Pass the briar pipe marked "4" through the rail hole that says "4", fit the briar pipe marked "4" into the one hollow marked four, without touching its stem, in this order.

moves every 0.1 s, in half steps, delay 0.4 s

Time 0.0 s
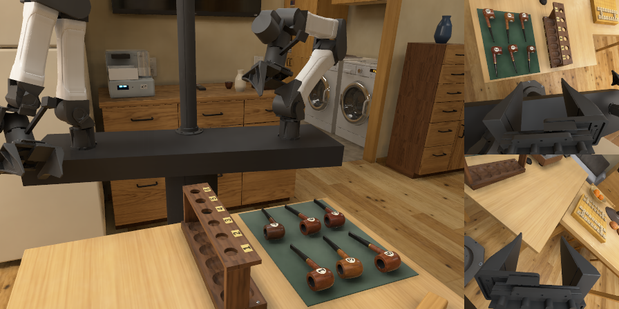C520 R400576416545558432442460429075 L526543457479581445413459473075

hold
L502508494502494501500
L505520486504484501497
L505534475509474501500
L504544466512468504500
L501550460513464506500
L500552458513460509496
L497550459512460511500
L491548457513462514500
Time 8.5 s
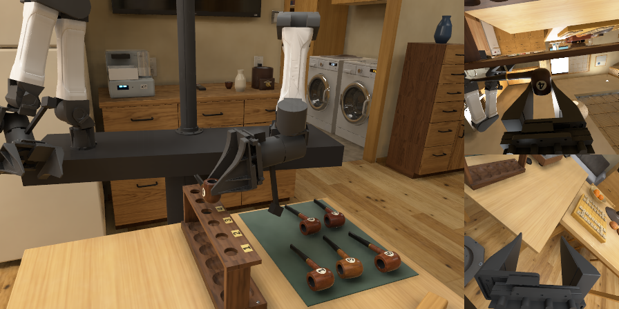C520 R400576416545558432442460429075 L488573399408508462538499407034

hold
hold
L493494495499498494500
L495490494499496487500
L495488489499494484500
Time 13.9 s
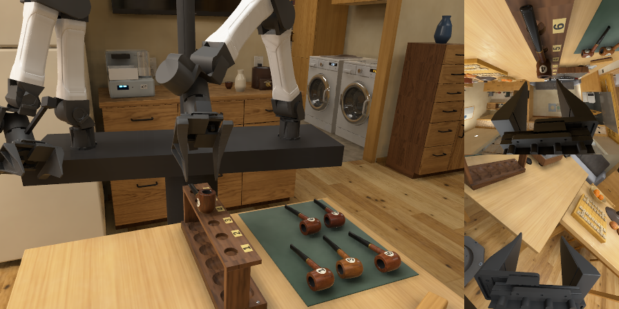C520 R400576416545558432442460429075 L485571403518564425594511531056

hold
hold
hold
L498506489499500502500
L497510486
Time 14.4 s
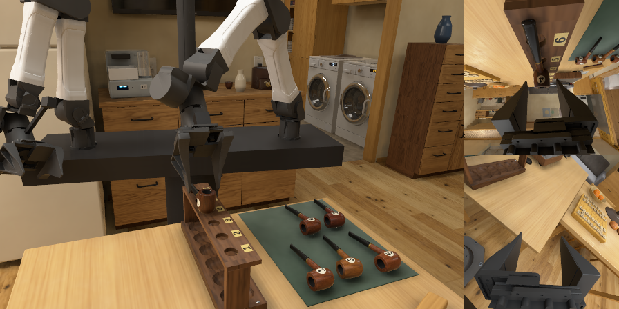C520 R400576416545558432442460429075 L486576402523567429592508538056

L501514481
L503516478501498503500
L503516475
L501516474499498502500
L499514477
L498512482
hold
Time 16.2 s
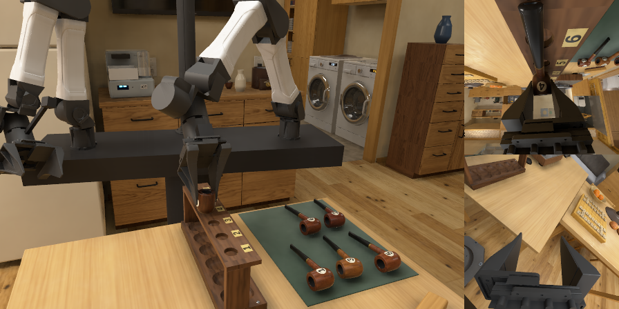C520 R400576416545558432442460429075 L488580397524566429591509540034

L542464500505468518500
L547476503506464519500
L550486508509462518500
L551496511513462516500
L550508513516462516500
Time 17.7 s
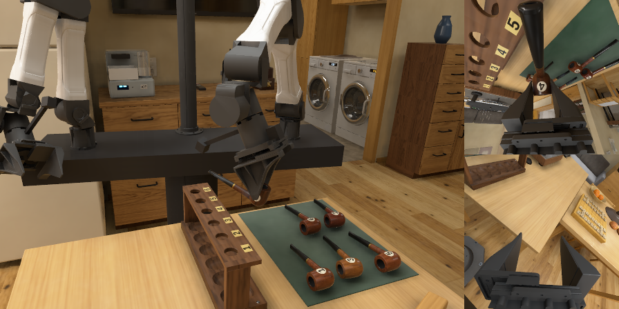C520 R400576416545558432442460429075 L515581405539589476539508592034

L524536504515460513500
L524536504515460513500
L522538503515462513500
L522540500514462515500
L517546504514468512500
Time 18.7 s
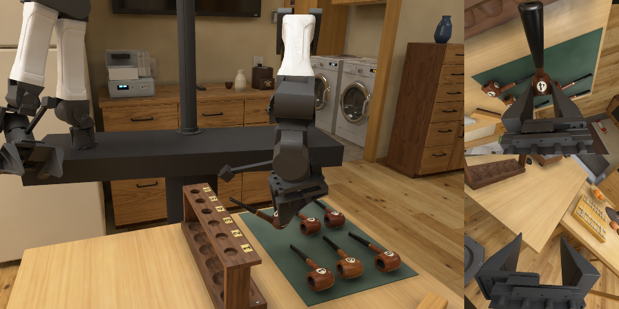C520 R400576416545558432442460429075 L527597407520597516482488598034

hold
hold
L488510504504500501500
L474508499
L465510495506500502500
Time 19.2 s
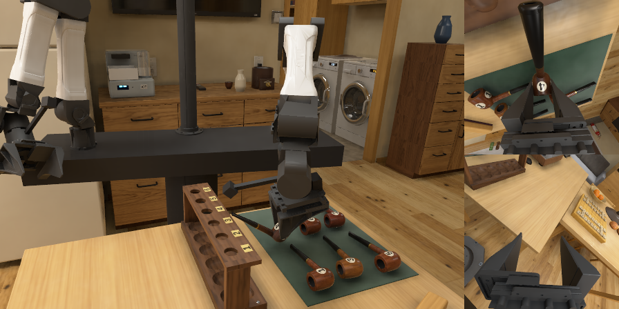C520 R400576416545558432442460429075 L527604408518597518478486597034

L457510492505500503500
L453510487501500506500
L454508485497500508500
L459508489498500510500
L467508492498502513500
L478500490495500514500
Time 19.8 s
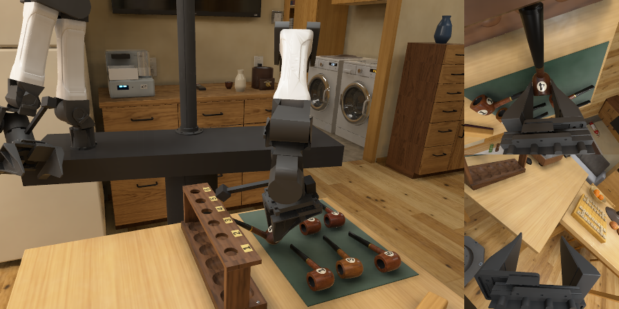C520 R400576416545558432442460429075 L522605407517596520479484596034

L485490487493500514500
L482490490493500517500
L481488492493500517500
L480484486492500519500
L481480482490500518500
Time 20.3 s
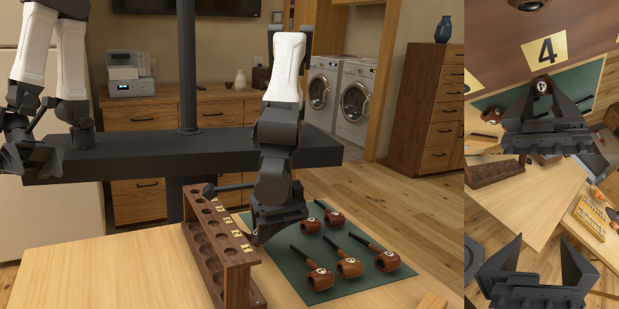C520 R400576416545558432442460429075 L515606405510598518481485597034

L483478483490500515500
L485478487492500511500
L490482490494502508500
hold
hold
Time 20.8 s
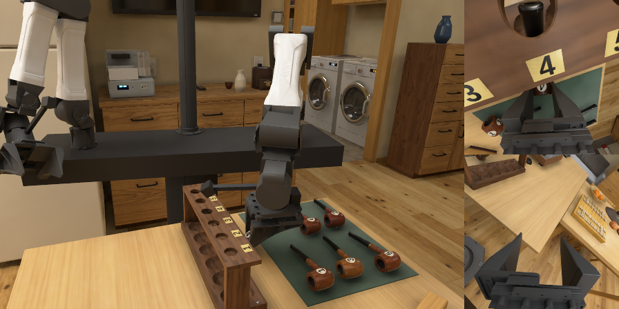C520 R400576416545558432442460429075 L510606404498599515482485597034

L498484492495500504500
hold
L497486493
L496486495
L489482495495498504500
L480478494495496507500
L476476493494494508500
L470476491493494510500
L467474492492496511500
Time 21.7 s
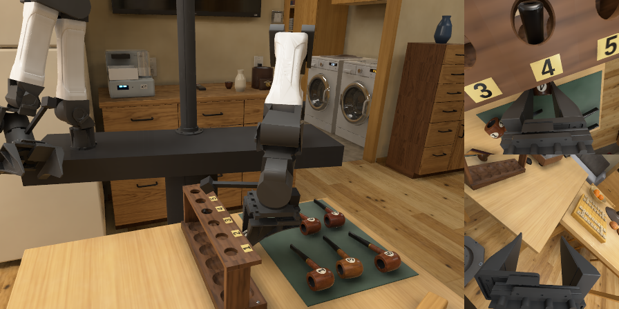C520 R400576416545558432442460429075 L508606403494599514483486597034

L468472490493496514500
L473472486491496520500
L478474482487498525500
L474480485486498531500
L476486486484498537500
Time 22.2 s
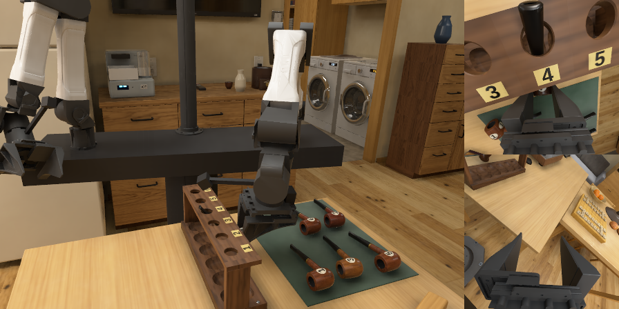C520 R400576416545558432442460429075 L504604402489599512480486597034

L478500490487498540500
L479512492489498541500
L479514492487496540500
L479518495487496540500
L482522502491498538500
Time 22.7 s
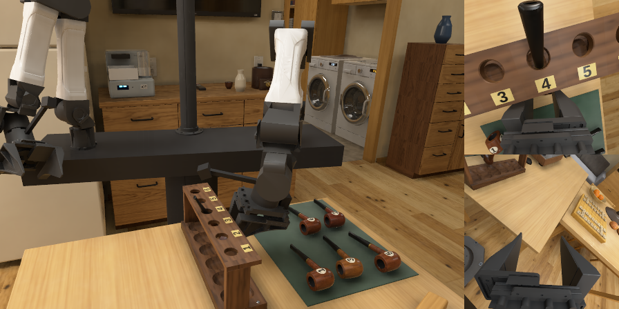C520 R400576416545558432442460429075 L499602401469595505481489597034

L485524507496498531500
L492522509497498522500
L495518507498498513500
L501520503501500506500
L503520502
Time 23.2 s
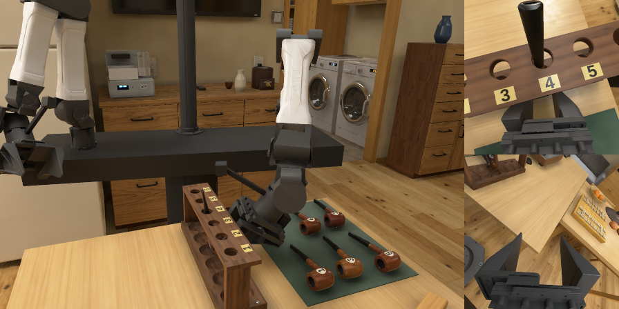C520 R400576416545558432442460429075 L494604398442581494481494598034

L504518501503500499500
hold
hold
L502504504501498496500
L498494506500500493500
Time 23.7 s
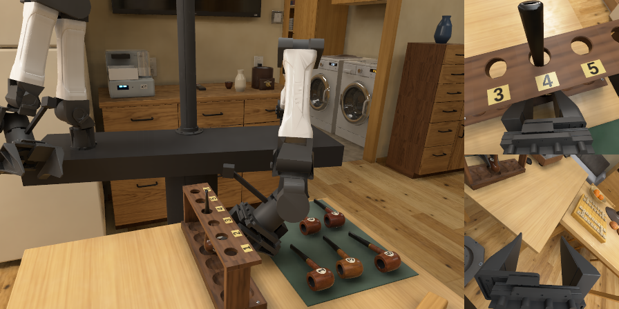C520 R400576416545558432442460429075 L492605398432573491483495598034

L502498504
L503506502500498493500
L503516507502498494500
L505526511505498493500
L506526509
L506526509
hold
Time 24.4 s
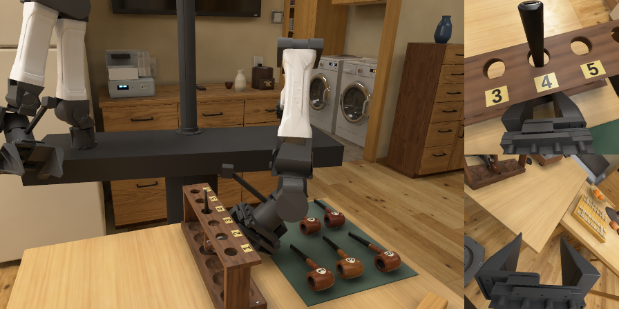C520 R400576416545558432442460429075 L491605398433574492483496598034

hold
L506526509505498493522
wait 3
L509510508503500499500
L518486505501500503500
L529470508499502504500
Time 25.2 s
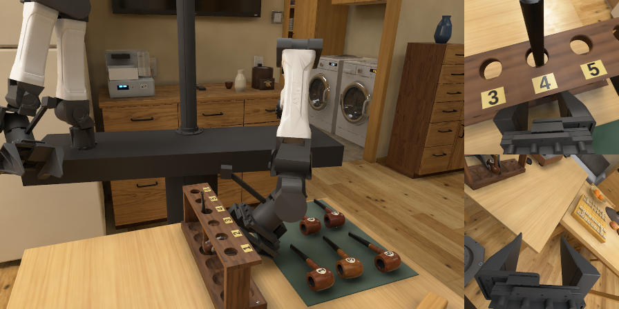C520 R400576416545558432442460429075 L491606399434575492483496598056

L540458509
L549438500496500502500
L552412488491500503500
L558396487491500503500
L561390493
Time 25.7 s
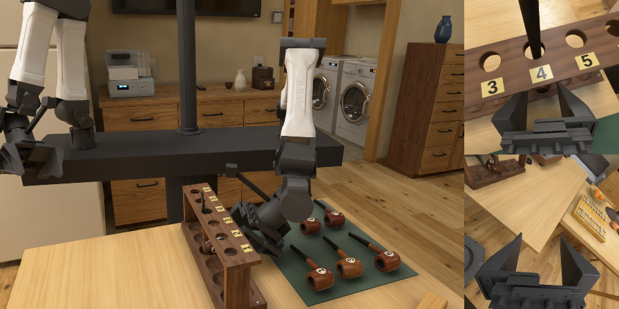C520 R400576416545558432442460429075 L495604400434574493483495598056

L557398498494500501500
L546416500
L532438500
hold
hold
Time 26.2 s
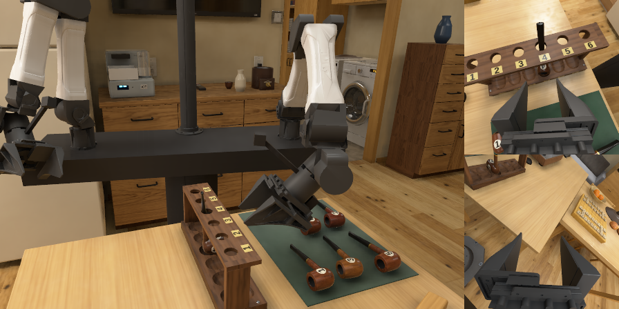C520 R400576416545558432442460429075 L508587399433574491483497598056

hold
hold
L502478494
hold
hold
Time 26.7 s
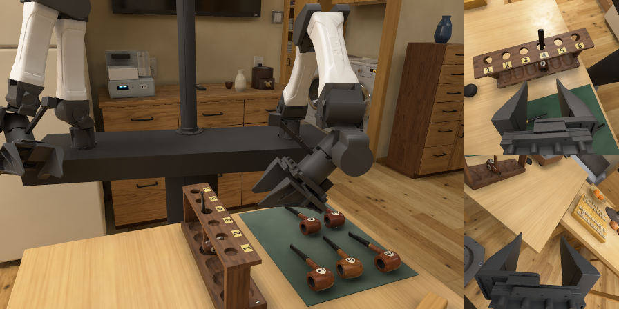C520 R400576416545558432442460429075 L513580400434574491483497598056

hold
hold
hold
hold
hold
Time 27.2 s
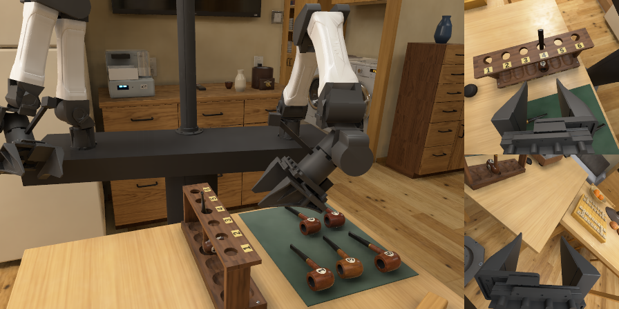C520 R400576416545558432442460429075 L513580400434574491483497598056

done
